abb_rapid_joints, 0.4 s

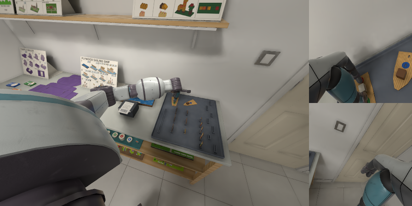R joints 109 56 -51 119 -108 102 -127, 648 -246 496, 0 0 -100, 100 0 0, 119, tips 21 -14 152, 30 130 154, 6 130 155. L joints 62 55 -46 96 27 -76 70, 773 445 29, 2 1 -100, -81 -59 -2, 14, tips 22 -34 153, 23 -82 155, 9 -54 92. Torso joints 474. Base. Head 48 44. Camera 174 61 640, 49 53 -69, 74 -68 0
T_ROB_R: MoveAbsJ [108.7,56.1,-50.7,118.8,-108.2,102.4,-127.1], vmax, fine, tool0;
T_ROB_R: g_MoveTo 119.0;
T_ROB_R: Set_thumb [21.3,-13.6,151.9];
T_ROB_R: Set_index [30.0,129.6,153.6];
T_ROB_R: Set_middle [5.7,130.3,154.5];
T_ROB_L: MoveAbsJ [61.5,54.5,-46.0,96.2,26.9,-76.2,70.3], vmax, fine, tool0;
T_ROB_L: g_MoveTo 14.0;
T_ROB_L: Set_thumb [21.7,-33.6,153.2];
T_ROB_L: Set_index [23.1,-81.7,154.6];
T_ROB_L: Set_middle [8.9,-54.1,92.4];
Set_torso [474.3];
Set_base [0.0,0.0,0.0];
Set_head [47.5,44.0];

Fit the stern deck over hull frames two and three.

T_ROB_L: MoveAbsJ [61.5,54.5,-46.0,96.3,26.9,-76.2,70.3], vmax, fine, tool0;
T_ROB_L: g_MoveTo 5.0;
T_ROB_L: Set_thumb [21.1,-39.9,153.2];
T_ROB_L: Set_index [23.3,-75.3,154.6];
T_ROB_L: Set_middle [8.9,-54.1,92.5];
Set_base [-0.1,-0.1,0.0];
